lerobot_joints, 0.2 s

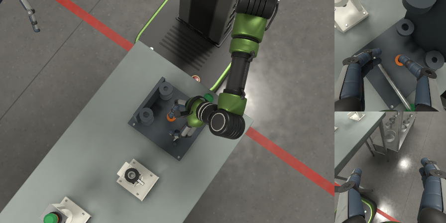R joints 37 8 79 58 -107 12, 547 -338 141, 70 36 -61, 47 -88 2, 126, tips 0 -75 146, 12 74 147, -12 74 147. L joints 23 3 78 43 -106 12, 490 238 54, 45 -37 -81, -68 -73 -4, 38, tips 0 28 145, 12 -27 146, -12 -27 147. Torso joints 812. Base. Camera 690 358 1309, -17 -12 -98, -59 81 0
{"right_j1.pos": 37.3, "right_j2.pos": 8.1, "right_j3.pos": 78.5, "right_j4.pos": 58.4, "right_j5.pos": -107.2, "right_j6.pos": 11.5, "right_grip.pos": 100, "right_thumb_x.pos": 0.0, "right_thumb_y.pos": -74.9, "right_thumb_z.pos": 145.6, "right_index_x.pos": 11.5, "right_index_y.pos": 73.7, "right_index_z.pos": 146.7, "right_middle_x.pos": -11.5, "right_middle_y.pos": 73.7, "right_middle_z.pos": 146.7, "left_j1.pos": 23.1, "left_j2.pos": 2.7, "left_j3.pos": 78.2, "left_j4.pos": 43.0, "left_j5.pos": -106.0, "left_j6.pos": 12.3, "left_grip.pos": 30, "left_thumb_x.pos": 0.0, "left_thumb_y.pos": 27.7, "left_thumb_z.pos": 145.0, "left_index_x.pos": 11.5, "left_index_y.pos": -27.1, "left_index_z.pos": 146.3, "left_middle_x.pos": -11.5, "left_middle_y.pos": -26.9, "left_middle_z.pos": 146.5, "t1.pos": 812.0, "forward.pos": 0.0, "left.pos": 0.0, "turn_left.pos": 0.0}

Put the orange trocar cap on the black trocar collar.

{"right_j1.pos": 37.3, "right_j2.pos": 8.1, "right_j3.pos": 78.5, "right_j4.pos": 58.4, "right_j5.pos": -107.2, "right_j6.pos": 11.5, "right_grip.pos": 100, "right_thumb_x.pos": 0.0, "right_thumb_y.pos": -74.8, "right_thumb_z.pos": 145.6, "right_index_x.pos": 11.5, "right_index_y.pos": 73.6, "right_index_z.pos": 146.8, "right_middle_x.pos": -11.5, "right_middle_y.pos": 73.6, "right_middle_z.pos": 146.8, "left_j1.pos": 21.0, "left_j2.pos": 1.9, "left_j3.pos": 81.8, "left_j4.pos": 42.7, "left_j5.pos": -103.7, "left_j6.pos": 26.0, "left_grip.pos": 30, "left_thumb_x.pos": 0.0, "left_thumb_y.pos": 28.4, "left_thumb_z.pos": 144.9, "left_index_x.pos": 11.5, "left_index_y.pos": -27.2, "left_index_z.pos": 145.8, "left_middle_x.pos": -11.5, "left_middle_y.pos": -26.8, "left_middle_z.pos": 146.6, "t1.pos": 812.0, "forward.pos": 0.1, "left.pos": -0.1, "turn_left.pos": 0.0}
